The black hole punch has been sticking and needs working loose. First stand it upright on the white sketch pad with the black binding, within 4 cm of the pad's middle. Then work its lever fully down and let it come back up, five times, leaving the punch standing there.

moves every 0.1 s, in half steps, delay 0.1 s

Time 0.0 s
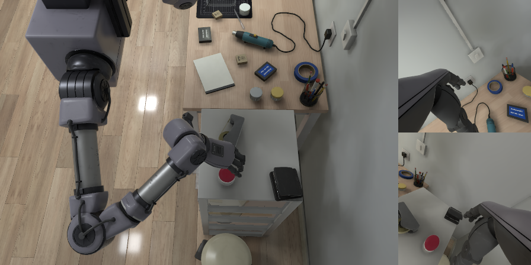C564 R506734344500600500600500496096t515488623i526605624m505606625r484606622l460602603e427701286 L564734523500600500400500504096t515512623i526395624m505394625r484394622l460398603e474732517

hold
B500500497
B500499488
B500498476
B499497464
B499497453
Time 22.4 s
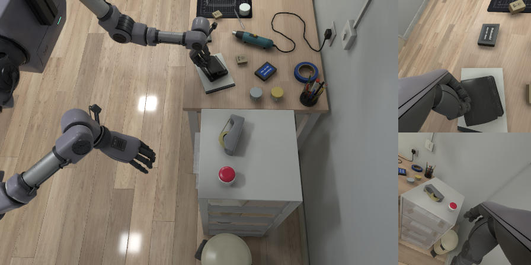C564 R439734349500600500599500484096t515488623i526605624m505606625r484606622l460602603e353701301 L498812497547582468568443454000t514458623i521448625m505448624r489449622l471448609e411750492

hold
L500512500
L498530500t501496499
L495542497i500502499
L493544494
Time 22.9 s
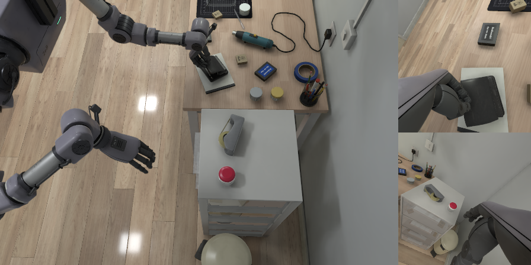C564 R439734349500600500599500484096t515488623i526605624m505606625r484606622l460602603e353701301 L497815497547582468568443454000t514458623i521448625m505449624r489449622l471448609e411750492

L497540495
L500532498
L502522499i500499501
L505518497
L507506497t501494498i500496502
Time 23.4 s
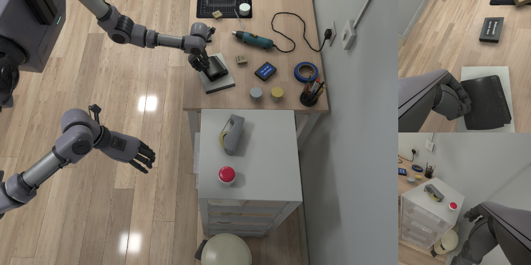C564 R439735349500600500599500484096t515488623i526605624m505606625r484606622l460602603e353701301 L496820496547582468568443454000t513461624i520453623m505453622r489449622l471448609e411750491

L507490497
L510476500
L510470502
L508470502
L504474501
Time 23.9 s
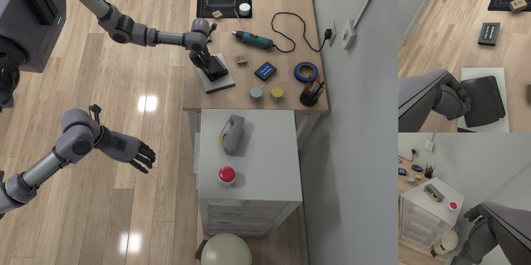C564 R439734349500600500599500484096t515488623i526605624m505606625r484606622l460602603e353701301 L497813497547582468568443454000t514459624i521448625m505450624r489449622l471448609e411750492

L502482500
L500494500
L499514498
L497530497
L495540497
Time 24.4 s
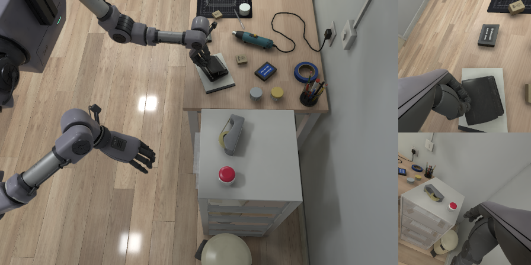C564 R439734349500600500599500484096t515488623i526605624m505606625r484606622l460602603e353701301 L497813497548582468568443454000t514458623i521448625m505448625r489449622l471448609e411750492

L493544496
L497540497
L500534498
L502524500
L504516499
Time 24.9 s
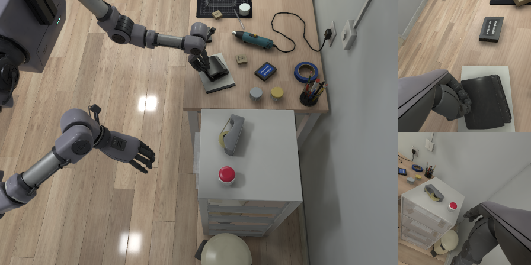C564 R439735349500600500599500484096t515488623i526605624m505606625r484606622l460602603e353701301 L496820496547582468568443454000t513462624i520454623m505453622r489449622l471448609e411750491

L504504499
L506488499t501494498
L508476502i500495501
L509470504
L508470502
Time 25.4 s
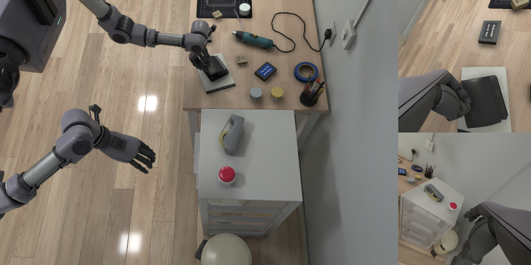C564 R439735349500600500599500484096t515488623i526605624m505606625r484606622l460602603e353701301 L497815497547582468568443454000t513460623i521449624m505451623r489449622l471448609e411751492

L504472501
L500482500i500501500
L500494502
hold
Lt501497500
Li500502500
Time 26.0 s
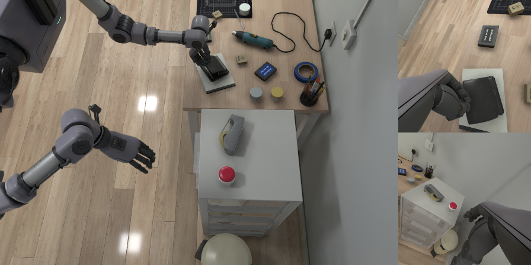C564 R439734349500600500599500484096t515488623i526605624m505606625r484606622l460602603e353701301 L498810497548582468568443454000t513458623i521448625m505447625r489449622l471448609e411750492

hold
L502508500t501497499
L506524501i500502499
L504536501
L497542497
L495544497
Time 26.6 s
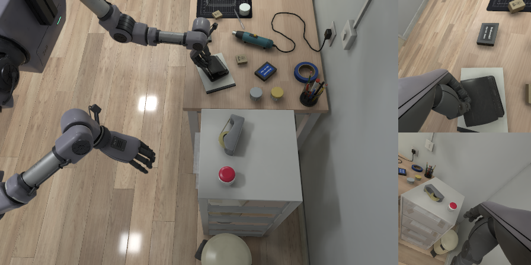C564 R439734349500600500599500484096t515488623i526605624m505606625r484606622l460602603e353701301 L498815497547582468568443454000t514458624i521448625m505449624r489449622l471448609e412750492

L497538497
L500528498
hold
L505512497
L507498497i500496502
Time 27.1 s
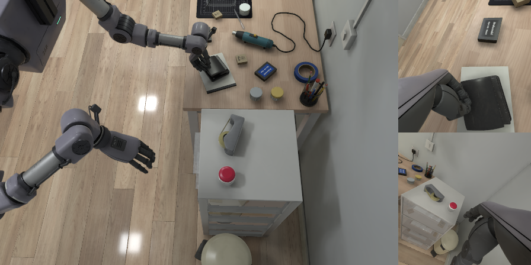C564 R439735349500600500599500484096t515488623i526605624m505606625r484606622l460602603e353701301 L497820497547582468568443454000t513461624i520453623m505453622r489449622l471448609e412750491

L508482500m500494503
L510470502
L508470502t500495499i500499500
L504472501t500496499
L502478500
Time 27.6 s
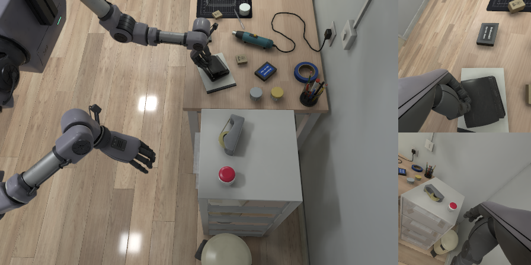C564 R439734349500600500599500484096t515488623i526605624m505606625r484606622l460602603e353701301 L499813497547582468568443454000t514459624i521449625m505450624r489449622l471448609e413750492

L502488500
L500504498
L499522498t501497499
L497536497
L493542496
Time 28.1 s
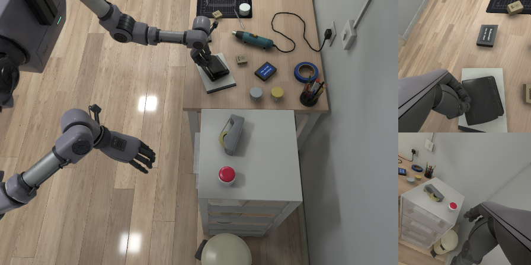C564 R439734349500600500599500484096t515488623i526605624m505606625r484606622l460602603e353701301 L499813497548582468568443454000t513458624i521448625m505447625r489449622l471448609e412750492

L493544496i500502499
L497538497i500501500
L500528498m500497502
L502520499i500497502
L502510499t501494498
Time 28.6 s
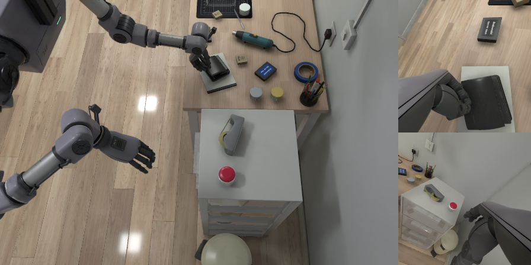C564 R439735349500600500599500484096t515488623i526605624m505606625r484606622l460602603e353701301 L497820497548582468568443454000t513461624i520454623m505453622r489449622l471448609e412750491

L504496499
L506480499i500495501
L508472502
L508470502
L504470501
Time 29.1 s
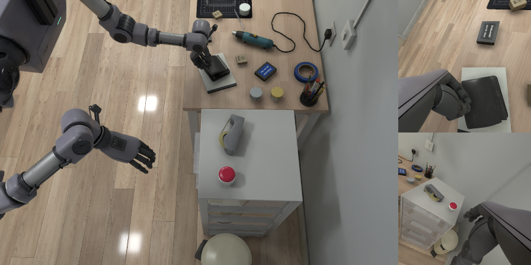C564 R439735349500600500599500484096t515488623i526605624m505606625r484606622l460602603e353701301 L498815497548582468568443454000t513460624i521449624m505451623r489449622l471448609e412750492

L502476500
Li500501500
L500498500
hold
hold
L496484501i500502500
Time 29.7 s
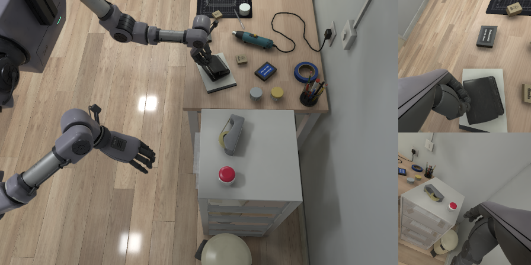C564 R439734349500600500599500484096t515488623i526605624m505606625r484606622l460602603e353701301 L499810497548582468568443454000t513458623i521448625m505447625r489449622l471448609e412750492

L490466506t500498500i500501500m500499500r500499500l500499500
L483450512t500511503i501488503m500488503r499487503l498488502
L475442519t499536503i503468504m500466504r497468505l494472502
L470440522t501551498i504454500m500455501r495450500l491459496
L468444521t501543496i503464498m500460497r496460497
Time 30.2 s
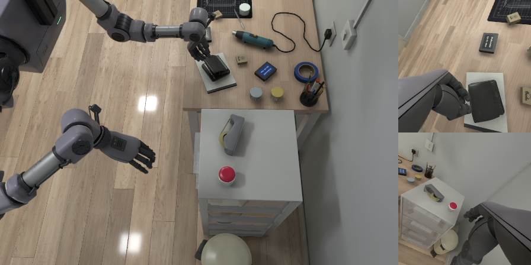C564 R439734349500600500599500484096t515488623i526605624m505606625r484606622l460602603e353701301 L495801500548582468568442454021t513470626i522435628m505434628r488436625l468435612e409751495

L475458517i503475495l496482495
L485472513t501509498r499491497l498491496
L492486506l499494497
hold
Ll499496498
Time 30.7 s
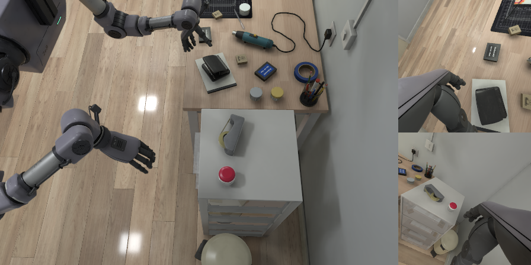C564 R439734349500600500599500484096t515488623i526605624m505606625r484606622l460602603e353701301 L490790504548582468568443454096t514513623i526394624m505394625r484394622l461402605e404753500

Lt501499500i500501500
hold
hold
hold
hold
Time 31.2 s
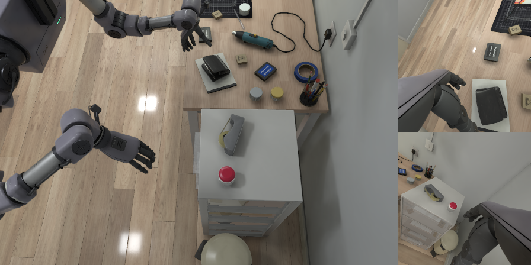C564 R439734349500600500599500484096t515488623i526605624m505606625r484606622l460602603e353701301 L490790504548582468568443454096t515513623i526395624m505394625r484394621l460398603e404753500

hold
hold
hold
hold
hold
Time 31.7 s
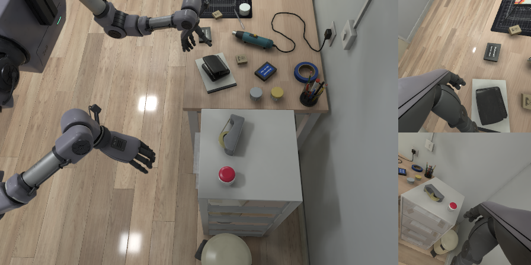C564 R439734349500600500599500484096t515488623i526605624m505606625r484606622l460602603e353701301 L490790504548582468568443454096t515512623i526395624m505394625r484394621l460398603e405753500

hold
hold
hold
hold
hold
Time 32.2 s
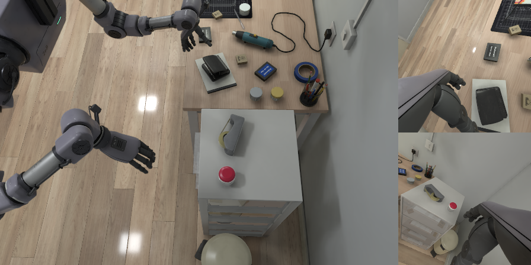C564 R439734349500600500599500484096t515488623i526605624m505606625r484606622l460602603e353701301 L490790504548582468568443454096t515512623i526395624m505394625r484394621l460398603e405753500

done
